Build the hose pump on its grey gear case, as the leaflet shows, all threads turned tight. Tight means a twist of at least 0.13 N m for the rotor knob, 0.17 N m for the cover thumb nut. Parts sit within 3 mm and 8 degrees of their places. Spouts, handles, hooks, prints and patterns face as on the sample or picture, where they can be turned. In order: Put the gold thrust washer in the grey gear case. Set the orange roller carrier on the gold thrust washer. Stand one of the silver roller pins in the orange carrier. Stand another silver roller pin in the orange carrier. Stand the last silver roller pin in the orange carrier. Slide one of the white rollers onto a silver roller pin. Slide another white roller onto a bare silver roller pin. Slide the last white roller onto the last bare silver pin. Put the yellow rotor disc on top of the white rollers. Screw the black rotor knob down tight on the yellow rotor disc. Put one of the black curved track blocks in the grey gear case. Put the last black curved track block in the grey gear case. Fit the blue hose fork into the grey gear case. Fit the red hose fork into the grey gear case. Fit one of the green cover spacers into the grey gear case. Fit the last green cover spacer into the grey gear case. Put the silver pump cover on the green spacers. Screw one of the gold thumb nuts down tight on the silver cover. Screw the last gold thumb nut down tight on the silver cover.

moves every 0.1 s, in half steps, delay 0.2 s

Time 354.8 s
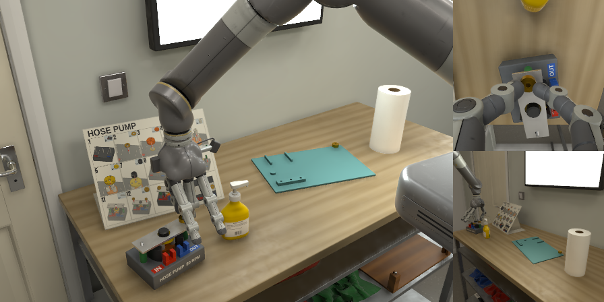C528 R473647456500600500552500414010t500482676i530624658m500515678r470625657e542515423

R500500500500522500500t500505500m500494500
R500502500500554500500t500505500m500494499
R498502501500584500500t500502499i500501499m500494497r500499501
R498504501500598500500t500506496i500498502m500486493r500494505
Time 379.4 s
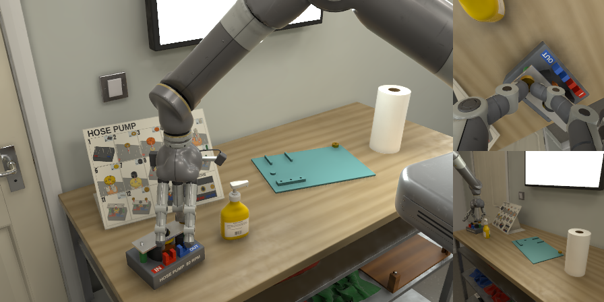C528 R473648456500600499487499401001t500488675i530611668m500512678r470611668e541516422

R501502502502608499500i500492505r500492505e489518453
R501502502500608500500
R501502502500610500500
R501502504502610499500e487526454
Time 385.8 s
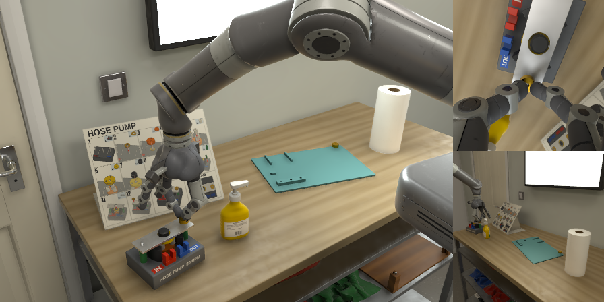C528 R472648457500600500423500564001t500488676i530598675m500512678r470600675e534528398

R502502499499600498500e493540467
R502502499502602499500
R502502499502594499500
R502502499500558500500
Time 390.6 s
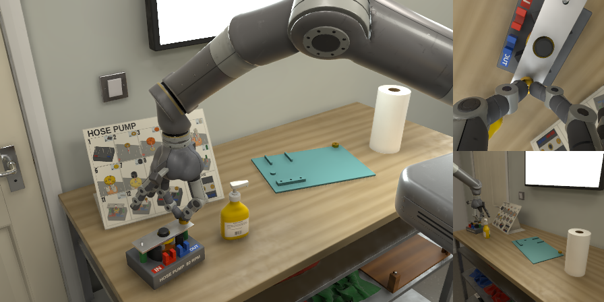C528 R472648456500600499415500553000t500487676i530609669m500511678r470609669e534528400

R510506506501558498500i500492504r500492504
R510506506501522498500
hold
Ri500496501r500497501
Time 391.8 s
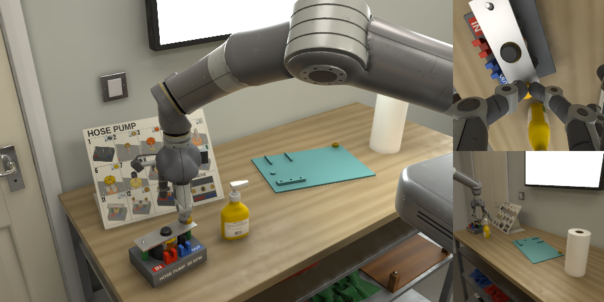C528 R472648457499600500478500598000t500487676i530595676m500510678r470595676e532535392

R508508498499554498500e496524485
R508508498498546499500e496524486
R507508496499538498500
R507508496500524500500
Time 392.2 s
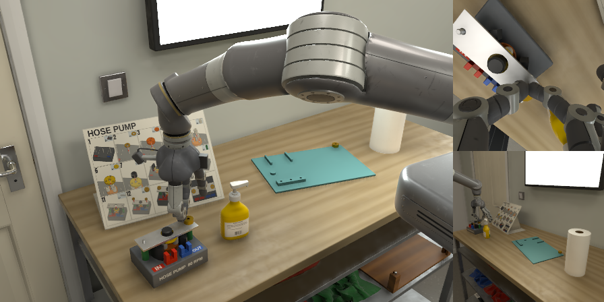C528 R472649457500600500519500598000t500489675i530595676m500508677r470595676e531541388

hold
hold
R503504497
hold
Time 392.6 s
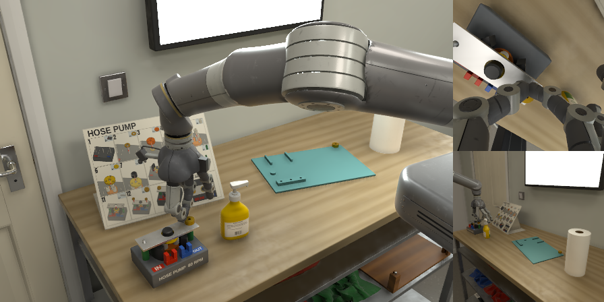C528 R473649457499600501533500595000t500490674i530595676m500507676r470595676e531543386

R501502498t500515492i500506498m500475486r500505498
R501500498t500504497i500516491m500491495r500518490
R501498498t500494501i500525484m500506501r500522487
R502496499t500493501i500522485m500509501r500523484
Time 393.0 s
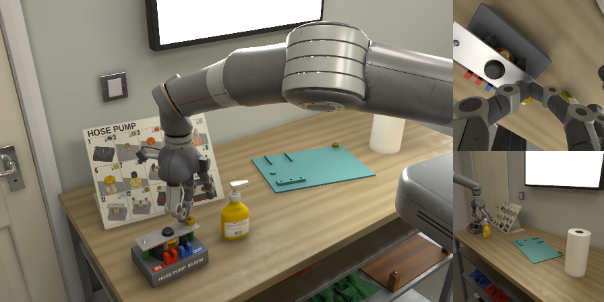C528 R473649457500600500533500595000t500490674i530599675m500507677r470598675e531543386

R502494501i500515489
R501494502t500496501
hold
hold
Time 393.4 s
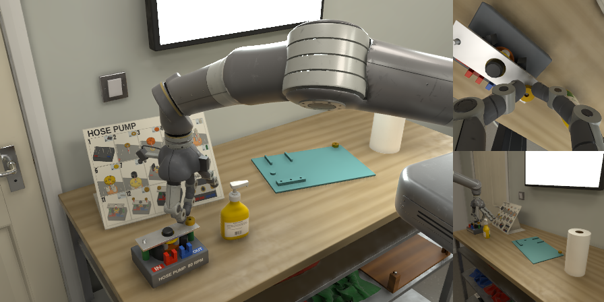C528 R473648457500600500533500595008t500484675i530624658m500515678r470623658e531543386

hold
R500474500t500492500m500507500
R500450500500504500500t500489500m500510500
R502440499500516500500
R502444499499530498500
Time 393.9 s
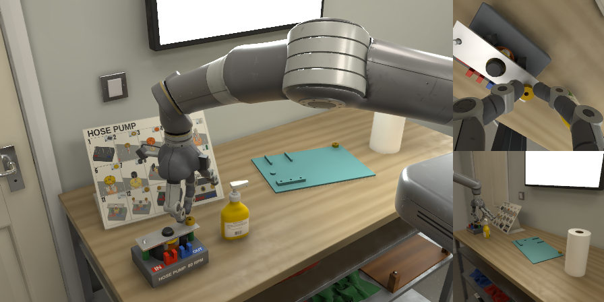C528 R473646457500600500533500595013t500481676i530625657m500517678r470624657e532541386

R500446500499536498500
R499452498500536500500e505496488
R502454499500536500500
R504456499500536500500
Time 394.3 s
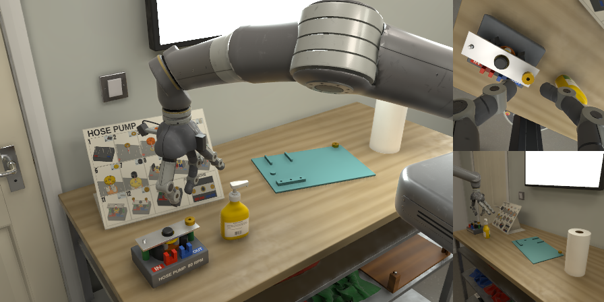C528 R473634457500600500550500586030t500472676i530625657m500526678r470624657e534536384

R502456499500536500500
R504460499498536501500
R509474495498536499500
R513492494499536498500
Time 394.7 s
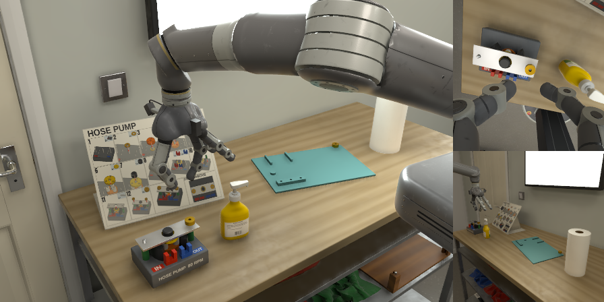C528 R473624457500600501572500569031t500472676i530625657m500526678r470624657e536535382

R511516495500534500500e497528480
R507532496500534500500
R504542499500536500500
R502542501500536500500
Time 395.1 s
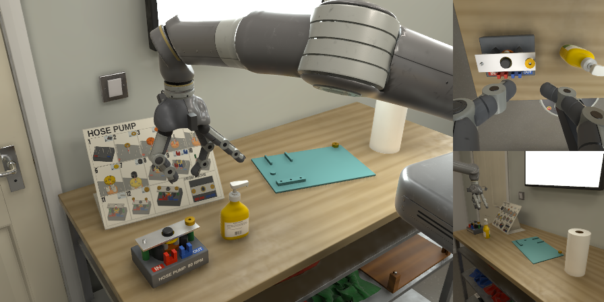C528 R476621455500600500589500547031t500472676i530625657m500526678r470624657e536537379

R504544499500536500500
R502544499500536500500
R502546499500536500500
R502550499500536500500
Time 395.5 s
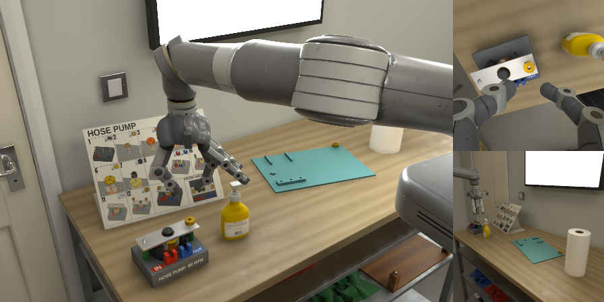C528 R476631455500600500598500520031t500472676i530625657m500526678r470624657e534546376

R502554499500534500500
R500556500500530500500e493556496
R500550500500518500500
R501540502
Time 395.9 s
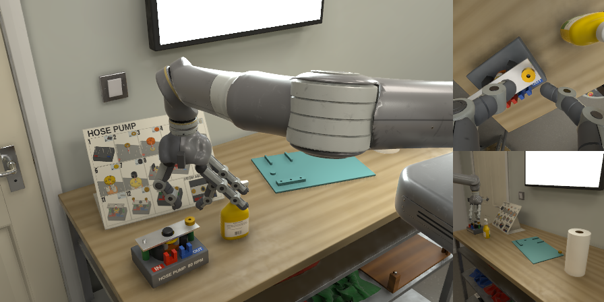C528 R477640455500600500600500496031t500472676i530625657m500526678r470624657e532556375

R502522501
hold
hold
hold
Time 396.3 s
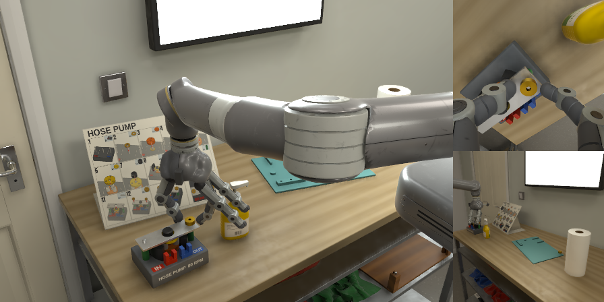C528 R477651455501600500599499484031t500472676i530625657m500526678r470624657e531563375

R500500500500504500500t500504500m500497500
R500500500500508500500t500505500m500496500
R500500500500512500500m500496500
R500500500500522500500t500505500m500496500
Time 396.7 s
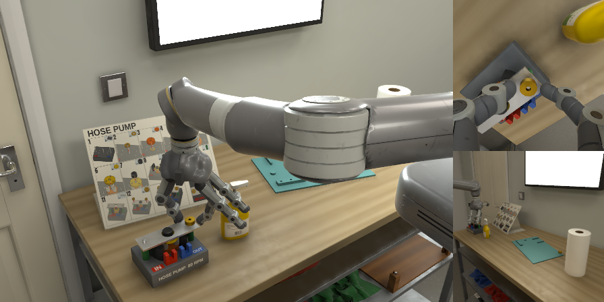C528 R477651455500600500599500483030t500472676i530625657m500525678r470624657e531563375

R500500500500548500500t500505500m500496500
R500500500500494500500t500499500m500500501
Rt500502499i500498501m500496499r500498502
Ri500496504m500496498r500495504
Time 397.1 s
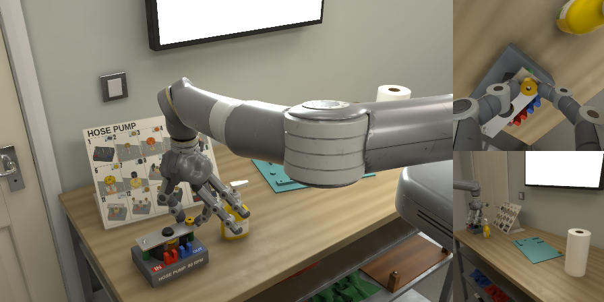C528 R476651455500600500595500469022t500477676i530625657m500522678r470624657e531565375

Rt500504499i500495505m500494498r500495505
Ri500492506r500495504
Rt500502499i500496503m500497499
R502498501t500501500i500504497m500499500r500501500
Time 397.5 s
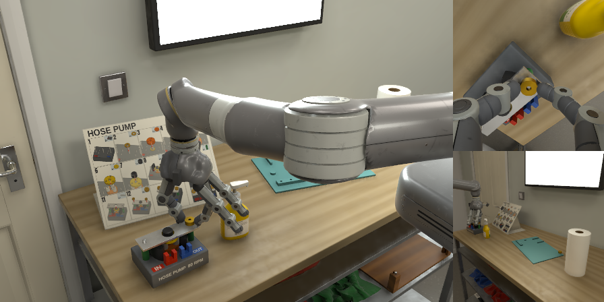C528 R476651455500600500597500476021t500477676i530622660m500521678r470620661e531563375

Rt500499500i500510492m500501500r500503498
Rt500497500m500502500
Rt500497500i500504496m500503500
Ri500501499
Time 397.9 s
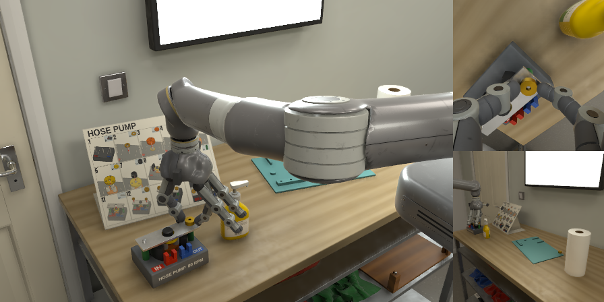C528 R476651455500600500597500476022t500477676i530618663m500522678r470620661e531563375

Rt500498500r500501499
R500500500t500505500i500503497m500495500r500504496
R500504500
R500506500t500505500i500502498m500495500
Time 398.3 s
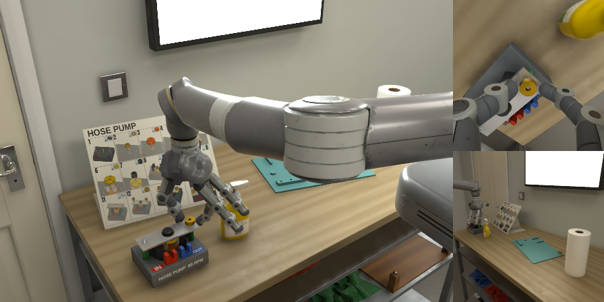C528 R477651455500600500597500476027t500474676i530622659m500524678r470621660e531563375

R500504500500508500500t500501499m500498499r500501499
R502506499500518500500t500511496i500496503m500482493r500496503
R502504499500526500500t500520491i500493506m500467484r500493506e501520496
R502504501500532500500t500526488i500492506m500460478r500492506
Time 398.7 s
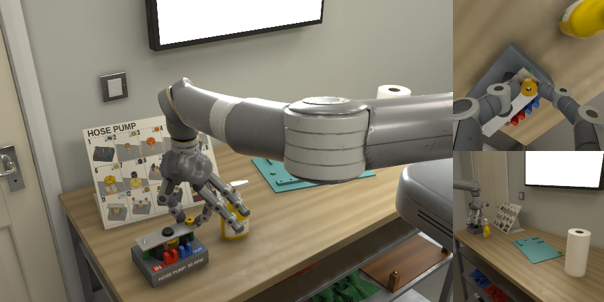C528 R476651455500600500596500472021t500477676i530624657m500521678r470624657e531563375

R501504502500536500500i500492506m500462479r500492506
R500502500499538498500i500492506m500462480r500492506
R500502500499536498500i500492505r500492505
R500502500500530500500i500492505r500492505
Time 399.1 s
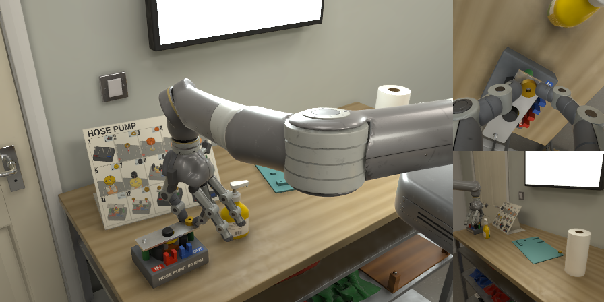C528 R477651455500600500586500450016t500480674i530615664m500518677r470615664e531567374

R500502500500518500500i500492505r500492505
Ri500492504r500492504
Ri500492504r500492504
Ri500493504r500493504
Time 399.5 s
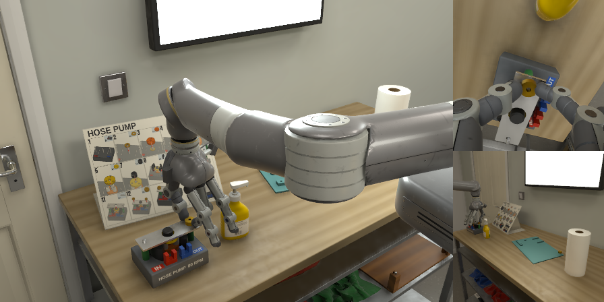C528 R477651455500600500577500436015t500480674i530605671m500519677r470605671e531569374

Rt500517493i500497502m500472487r500497502
R500500500t500505498i500502499m500491497r500502499
R500496500t500499500i500504498m500501500r500504498
Rt500498500m500502500
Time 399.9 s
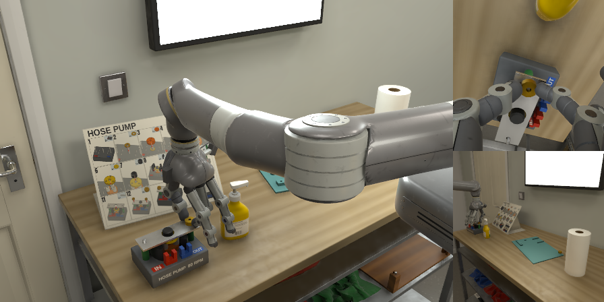C528 R477651455500600500577500436016t500480674i530598674m500519677r470598674e531569374

Rt500497500i500502499m500503500r500502499
Rt500496500m500503500
R502498499
R502490499i500509495m500503500r500509495
R500480500t500497501i500514491r500514491
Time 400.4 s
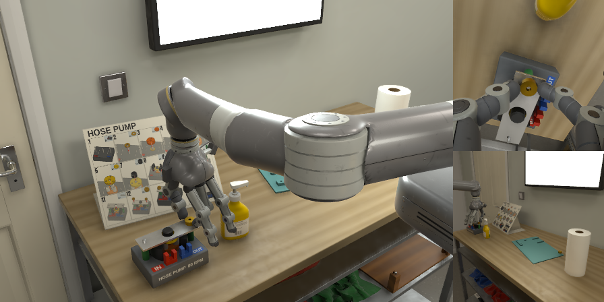C528 R477651455500600500576500435023t500476675i530602672m500523678r470602672e531569374

R501474502i500515490m500502500r500515490
R501476502i500512491r500512491
R500486500i500509493r500509493
R500494500t500499500i500506495r500506495
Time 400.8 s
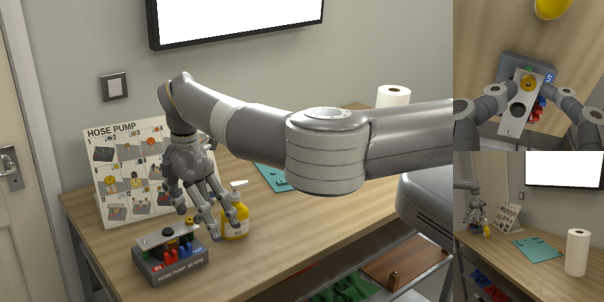C528 R477647455500600500576500435029t500473675i530614665m500526678r470614665e531566374

Re501506498
hold
Ri500501499r500501499
R500494500t500504500i500501499m500495500
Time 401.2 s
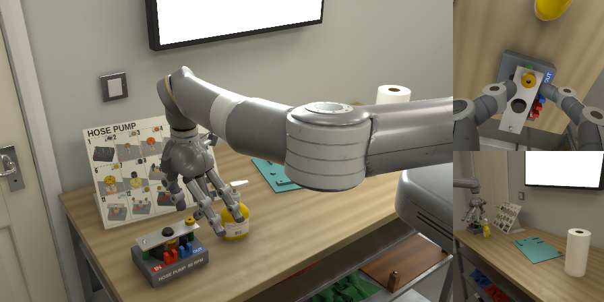C528 R477645455500600500576500435031t500472676i530623658m500526678r470623658e531566374

R503472505
R512450513t500504500
R527436532500502500500t500504500m500496500
R543436551t500500501m500499500
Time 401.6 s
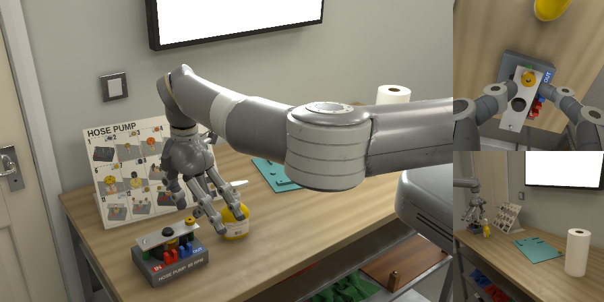C528 R477642456500600500576500435025t500474676i530624657m500523678r470624657e532564374

R556450570t500503499i500498502m500494498r500498502
R565468578500502500500t500503500i500501500m500498500r500501500e491466542
R568482583t500504499i500499501m500495499r500499501e488480547
R569492585t500507498i500493506m500490497r500493506
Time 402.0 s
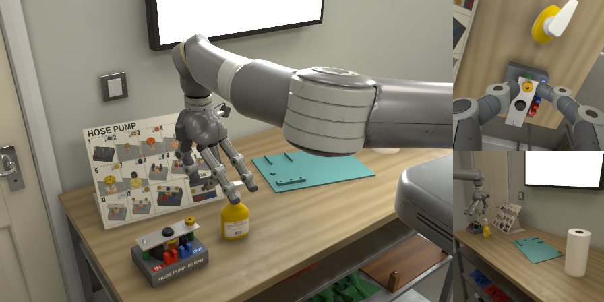C528 R486630466500600500576500435019t500477676i530624657m500519677r470624657e531553378

R569496585499502498500t500501500i500499500m500498500r500499500
R571500585t500499501i500502498m500505502r500503498
R571500585500502500500
R569498585m500504501
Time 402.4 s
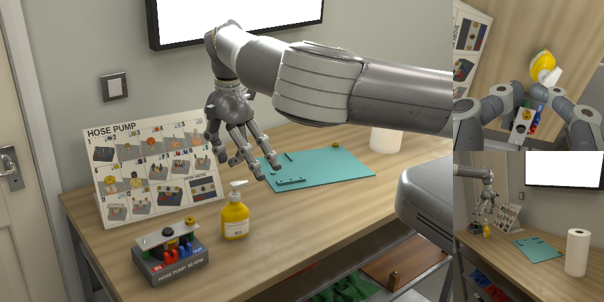C528 R501627484500600500575500434007t500482674i530620660m500512676r470620661e529549390

R569500585502504499500e492498569
R571500585e494502570
R571500585
R569500585500502500500
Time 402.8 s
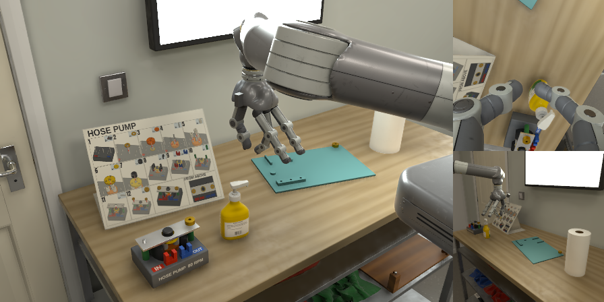C528 R517627503500600499574500432015t500480676i530624657m500518678r470625657e527546405

R569500585
R569500585502502499500
R570500583502504499500
R570498583e517506585
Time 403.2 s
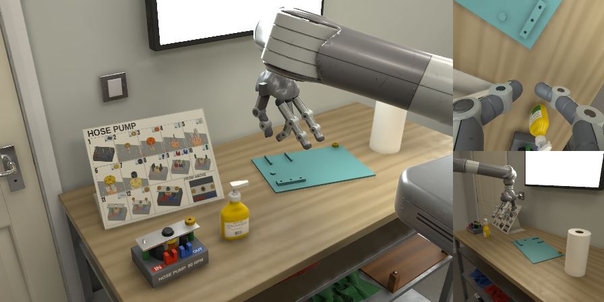C528 R533627521500600499573499431015t500480676i530624657m500518678r470625657e529544424

R571498585
R571500585502502499500
R569500585
R569500585
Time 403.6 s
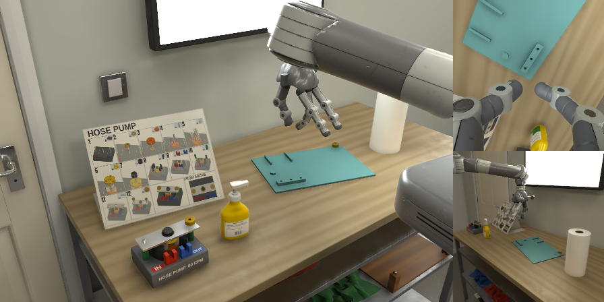C528 R549627539500600499572499430015t500480676i530624657m500518678r470625657e533544443

R571500585501502502500
R570500583501504502500e547520583
R570502583502504499500e551524580
R568506583
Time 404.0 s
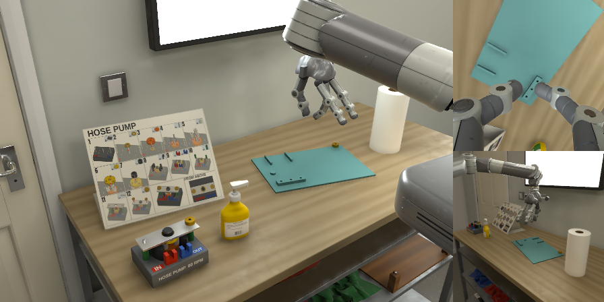C528 R564627558500600499571499429015t500480676i530624657m500518678r470625657e543545463

R566516584
R566528582502502501500
R559548573
R552568563502502501500
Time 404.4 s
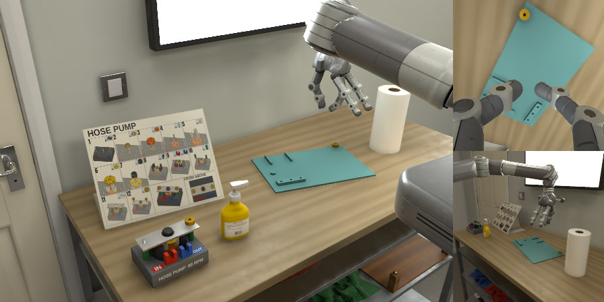C528 R580629576501600499570499428015t500480676i530624657m500518678r470625657e557550481

R538584548
R526592534e535566528
R513588519502502499500
R506580509
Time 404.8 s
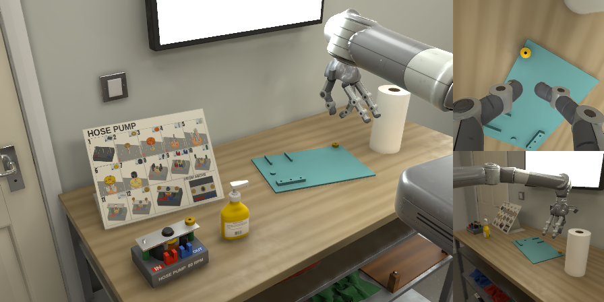C528 R592643590500600498569499427015t500480676i530624657m500518678r470625657e572561495

R501564502
R498546501
R498522501
R500506500502502501500
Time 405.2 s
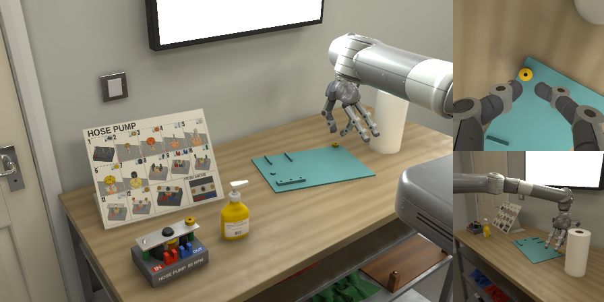C528 R594660592500600499568499427015t500480676i530624657m500518678r470625657e577573498

hold
hold
R498512499
R498524499
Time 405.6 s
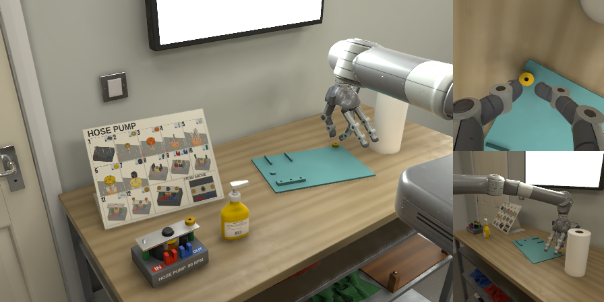C528 R594663592500600500567500426015t500480676i530624657m500518678r470625657e577574498

R500528500
R500522500
R500512500
hold
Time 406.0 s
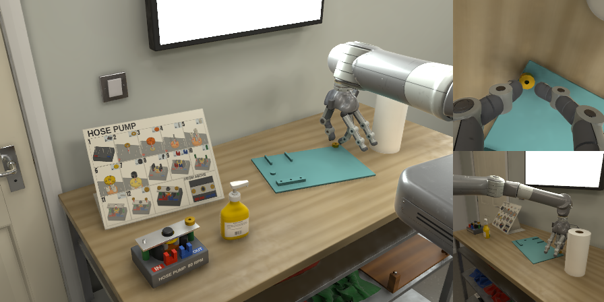C528 R594667592500600500567500426015t500480676i530624657m500518678r470625657e577576498

hold
hold
Rt500505500m500495500
hold
R502500499t500505500m500495500
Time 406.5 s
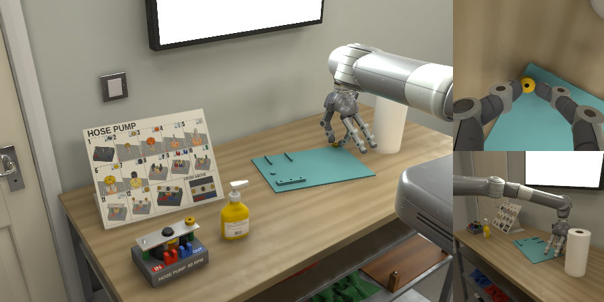C528 R594669592500600500567500426015t500480676i530624657m500518678r470625657e577577498

Rt500505500m500495500
Rt500505500m500495500
Rt500505500m500494500
Rt500505500m500494500
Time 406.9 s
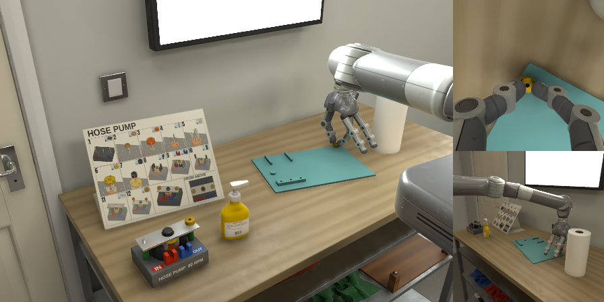C528 R594669592500600500567500426006t500485676i530624657m500514678r470625657e577577498

Rt500504498i500499501m500492497r500498502
Rt500508496i500495504m500486493r500494505
Rt500512494i500493506m500482490r500493506
Ri500492506m500482491r500493506
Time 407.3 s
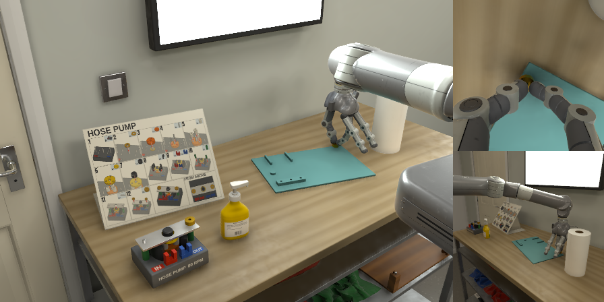C528 R594668592500600500567500426000t500488677i530624657m500510679r470625657e577576498

Ri500492506r500492506
Ri500492506r500492506
Ri500492505r500492506
Ri500492505r500492505
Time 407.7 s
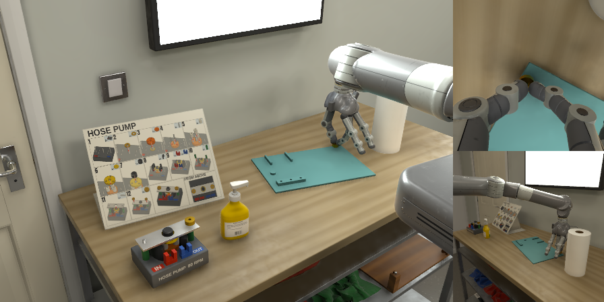C528 R594668592500600500567500426000t500488676i530615664m500510678r470616664e577577498

R500494500i500492505r500495503
R500480500499498498500i500492505
R500460500i500492504r500496502
R499444498500498500500i500492504r500495503
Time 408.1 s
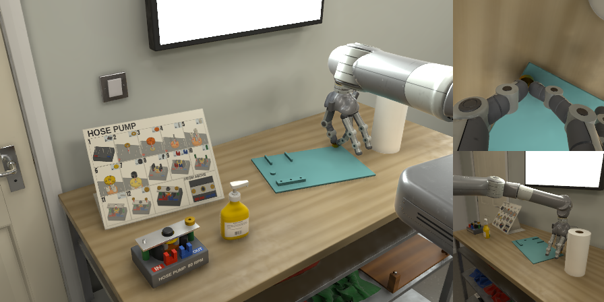C528 R594668592500600500567500426000t500488676i530606671m500510679r470606671e577576498

R499430498500496500500e488466493
R498420499500494500500r500496502
R495410497500492500500
R491400490498492501500
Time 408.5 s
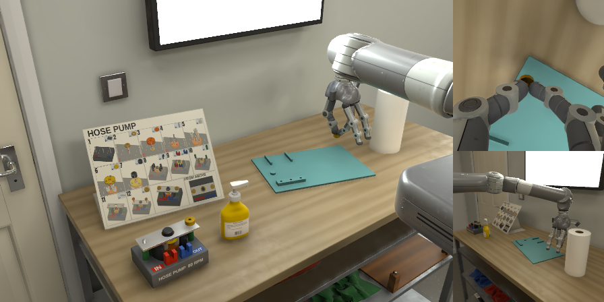C528 R594657592500600500569500428000t500488676i530596675m500510679r470602674e575570497

R482400478498490501500i500499500r500498501
R470404467500490500500e464440468
R456418452499490498500e450446453
R444436439498490499500e443452443
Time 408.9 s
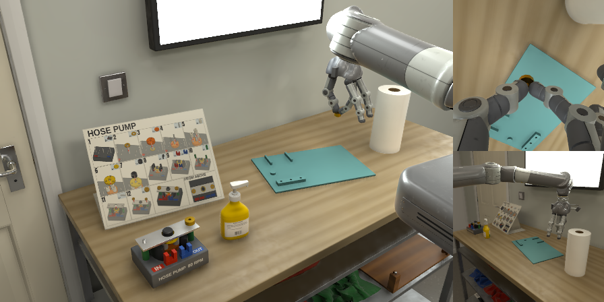C528 R593638591500600500573500432000t500488676i530595676m500510679r470599675e571557493

R437454428498490499500e439456434
R433472423498488499500e436464426
R429486420498488501500e437476422
R426496418498488501500e443480420
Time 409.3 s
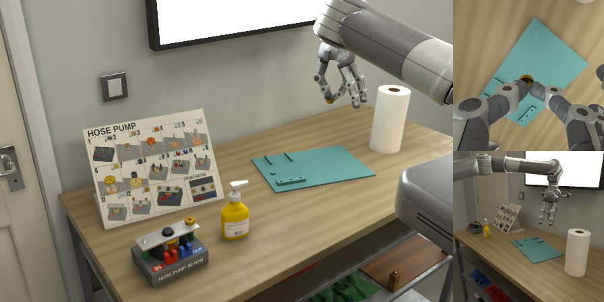C528 R580621578500600501578500438000t500488676i530594676m500510678r470598675e559545481

R428500418498488499500
R430502417498488499500
R428500418498488499500
R428500418498488499500
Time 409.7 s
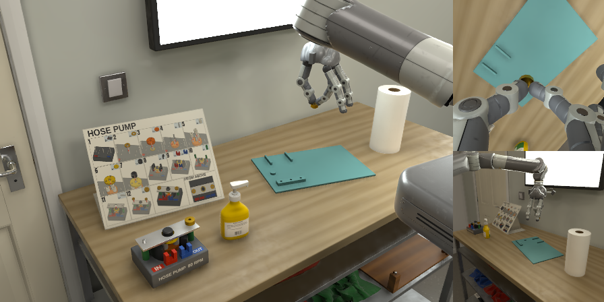C528 R564619560500600501584500446000t500488676i530594676m500510678r470598675e545540463

R428500418498488501500e467492418
R429500420500488500500
R431500419499488498500
R429500420498488501500
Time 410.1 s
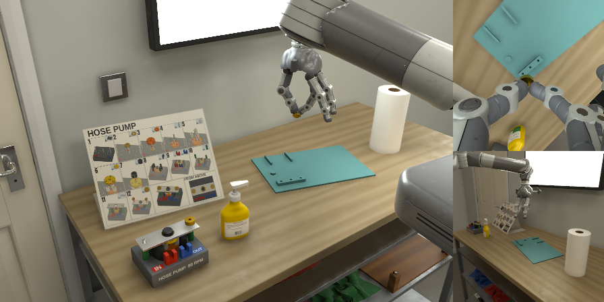C528 R548619542500600500589500453000t500488676i530594676m500510678r470598675e537537445

R429500420498488501500
R431500419498488501500e488500425
R431500419498488501500
R431500419498488501500
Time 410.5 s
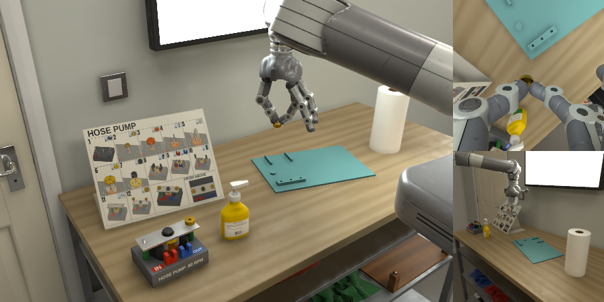C528 R532619525500600500592500462000t500488676i530594676m500510678r470598675e532535427

R429500420500488500500
R429500420500488500500
R428500418498488501500
R431500419498488501500e503510443
